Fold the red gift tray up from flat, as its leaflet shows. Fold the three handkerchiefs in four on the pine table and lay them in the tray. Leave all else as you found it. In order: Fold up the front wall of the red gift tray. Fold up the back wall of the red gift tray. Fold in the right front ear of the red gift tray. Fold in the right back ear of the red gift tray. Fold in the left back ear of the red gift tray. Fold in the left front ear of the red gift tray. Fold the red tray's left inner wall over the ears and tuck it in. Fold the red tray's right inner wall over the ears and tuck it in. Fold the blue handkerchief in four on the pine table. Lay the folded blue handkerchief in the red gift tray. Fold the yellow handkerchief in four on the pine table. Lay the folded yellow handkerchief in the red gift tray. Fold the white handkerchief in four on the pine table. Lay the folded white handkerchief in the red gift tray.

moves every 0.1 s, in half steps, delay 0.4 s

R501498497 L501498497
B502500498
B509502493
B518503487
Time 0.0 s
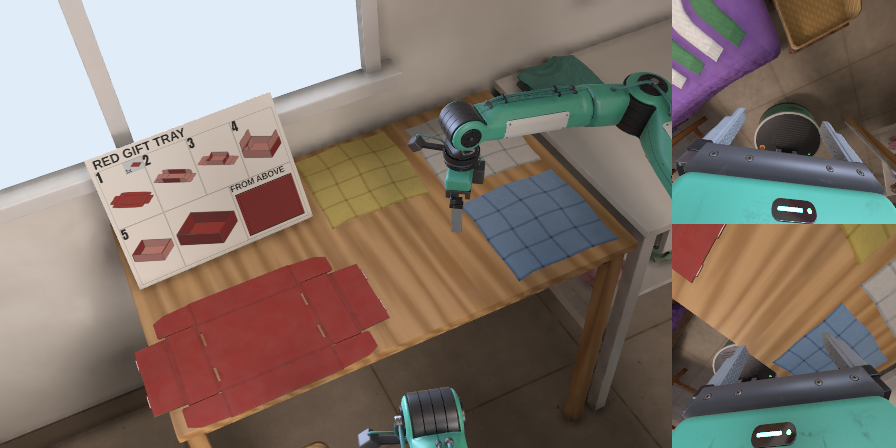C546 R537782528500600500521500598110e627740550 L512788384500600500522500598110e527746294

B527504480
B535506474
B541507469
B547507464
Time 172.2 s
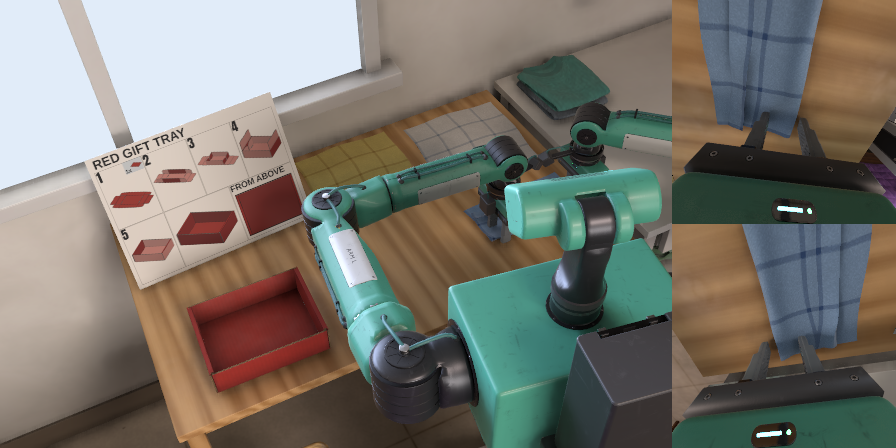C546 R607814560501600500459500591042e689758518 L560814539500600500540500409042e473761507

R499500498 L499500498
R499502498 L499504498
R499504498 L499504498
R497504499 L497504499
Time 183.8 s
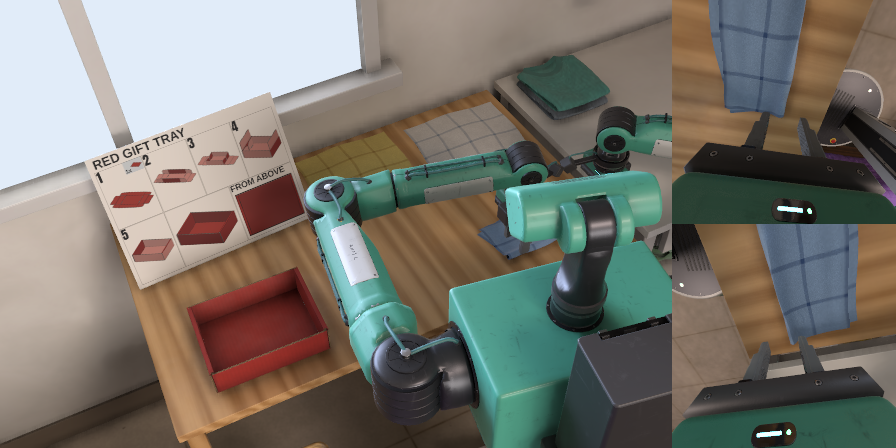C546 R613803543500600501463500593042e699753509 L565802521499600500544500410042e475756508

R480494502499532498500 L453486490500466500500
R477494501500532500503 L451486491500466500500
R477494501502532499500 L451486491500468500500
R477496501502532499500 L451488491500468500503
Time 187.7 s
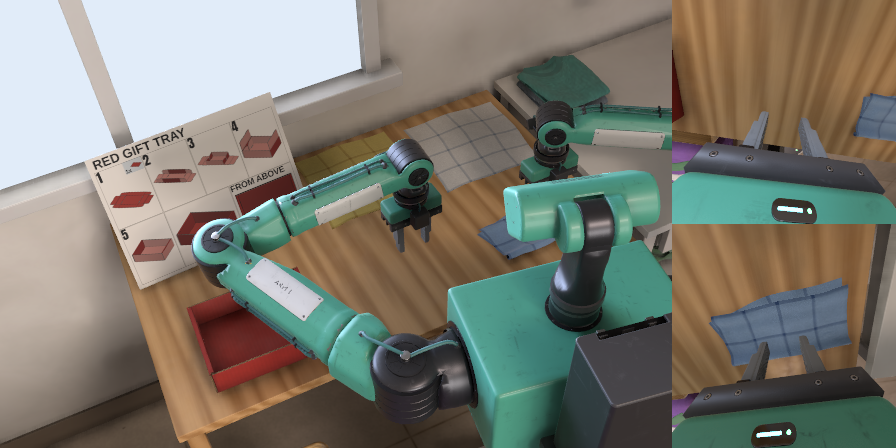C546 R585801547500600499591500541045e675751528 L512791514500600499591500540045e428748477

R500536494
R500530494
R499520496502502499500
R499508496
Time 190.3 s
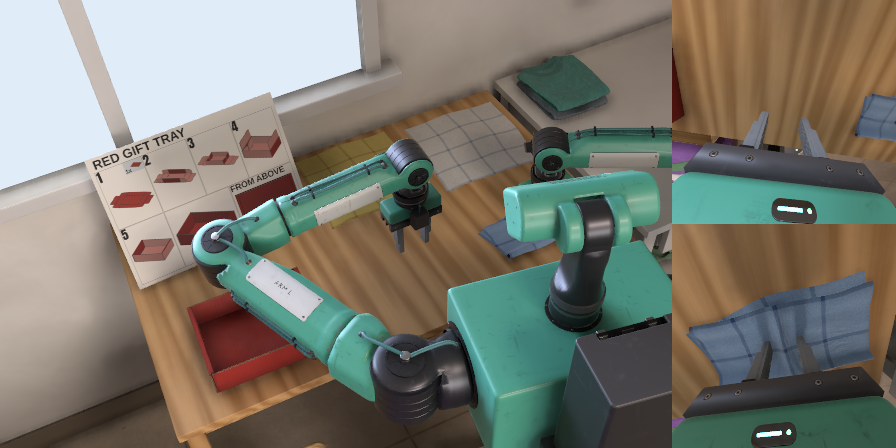C546 R584816546500600501592500540036e675758528 L512791514500600499591500540045e428748477

hold
R501504497500500500494
hold
hold
hold
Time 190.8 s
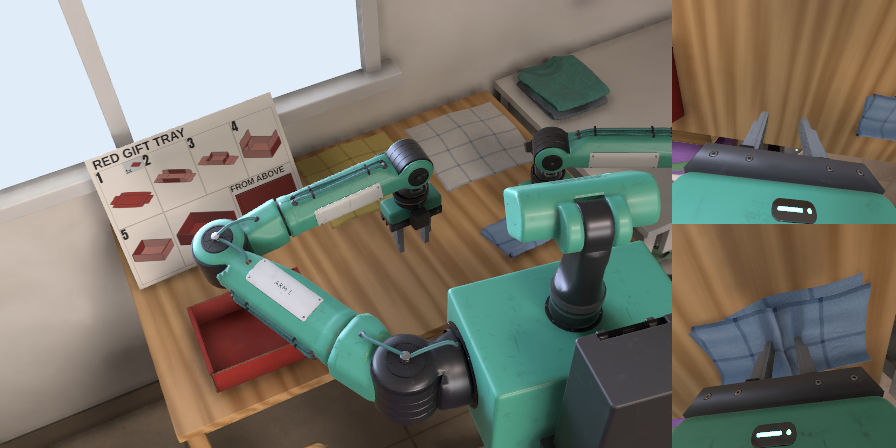C546 R584816546500600501592500540029e675758528 L512791514500600499591500540045e428748477

R499504498500500500493
hold
hold
hold
R500504500500500500494
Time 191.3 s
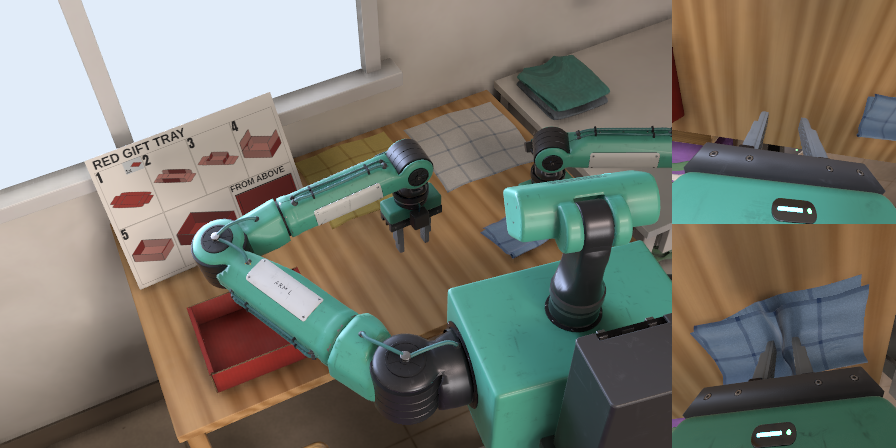C546 R584816546500600501592500540018e675758528 L512791514500600499591500540045e428748477

hold
hold
hold
R502504499500500500495
hold
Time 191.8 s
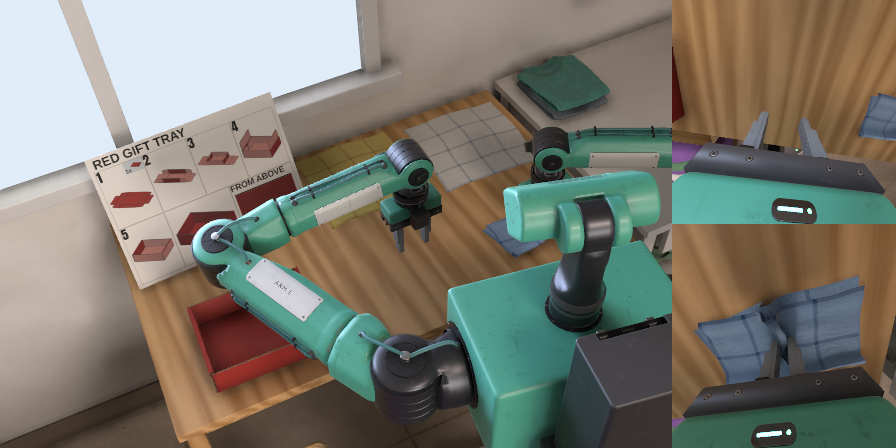C546 R584816546500600501592500540012e675758528 L512791514500600499591500540045e428748477

R499504498
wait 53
R500504500
hold
hold
hold
hold
hold
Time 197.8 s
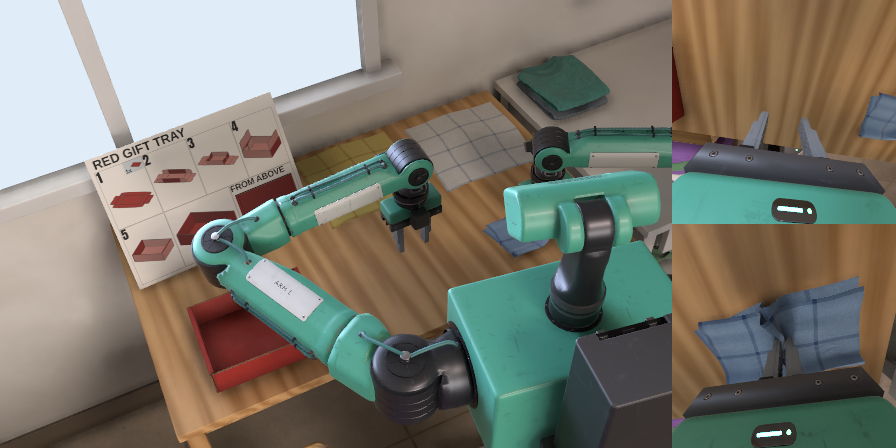C546 R584816546500600501592500540006e675758528 L512791514500600499591500540045e428748477

hold
hold
hold
R499498498
hold
R500500500500500500495
hold
R499498498
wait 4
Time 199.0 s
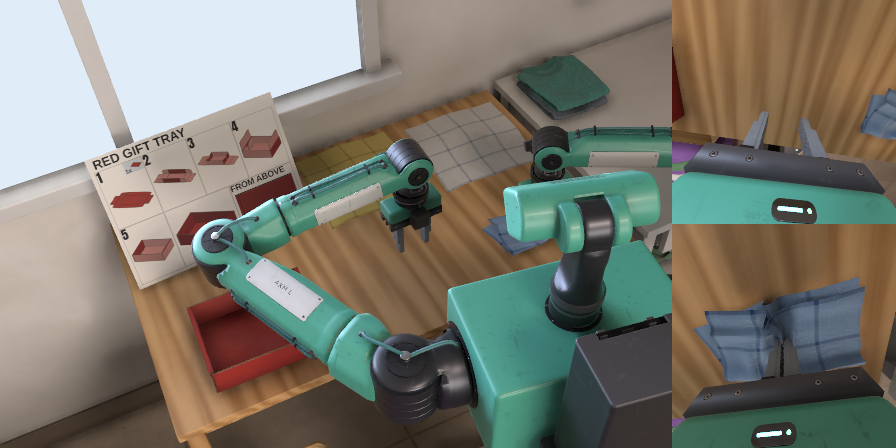C546 R584815546500600500592500540002e675758528 L512791514500600499591500540045e428748477

R501498497500500500510
hold
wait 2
R499500498500500500494
R499500498500500500494
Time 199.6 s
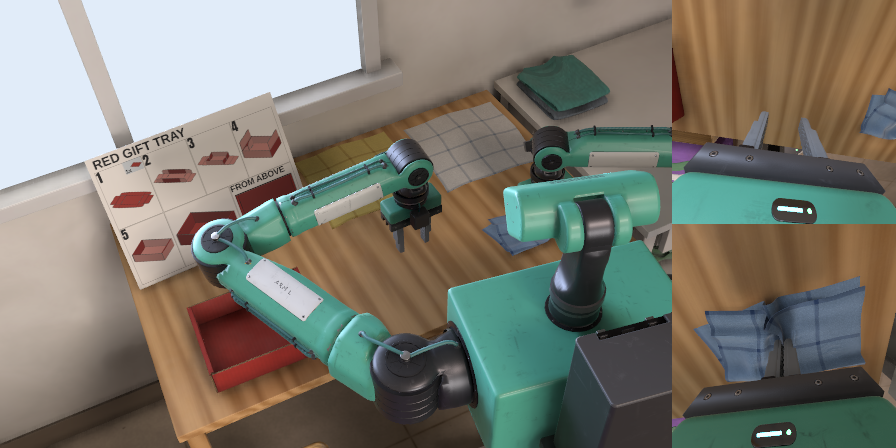C546 R584815546500600500592500540010e675758528 L512791514500600499591500540045e428748477

R500498500500500500494
hold
hold
hold
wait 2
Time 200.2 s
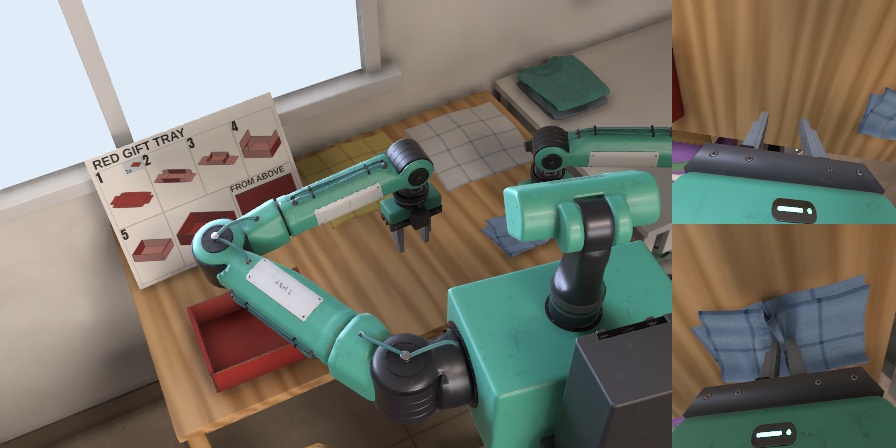C546 R584815546500600500592500540011e675758528 L512791514500600499591500540045e428748477

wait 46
R501494497
R501486497
R502476499
R502466499
R504454501500498500500
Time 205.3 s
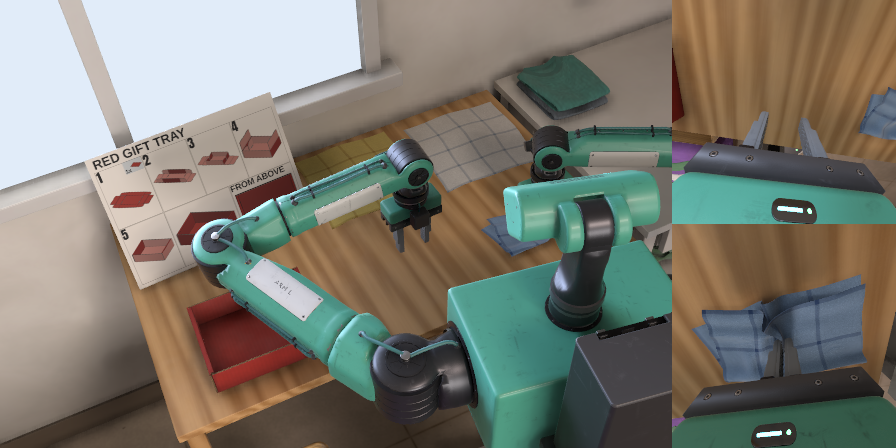C546 R584815546500600500592500540004e675758528 L512791514500600499591500540045e428748477

R509446501
R511444503
R509444503
R510444505
